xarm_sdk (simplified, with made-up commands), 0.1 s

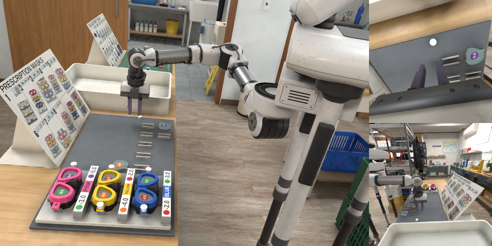R 759 -107 66, 0 0 -100, -93 -36 0, 26. Base. Camera 252 901 619, 25 -85 -46, -94 -33 11
arm.set_servo_cartesian([758.5, -106.8, 65.9, -179.9, 0.1, -68.7])
arm.set_gripper_position(197)
base.move(0.0, 0.0, 0.0)

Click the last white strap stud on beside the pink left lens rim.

arm.set_servo_cartesian([759.2, -151.5, 53.2, -179.9, -0.1, -68.7])
base.move(0.0, -0.1, 0.0)
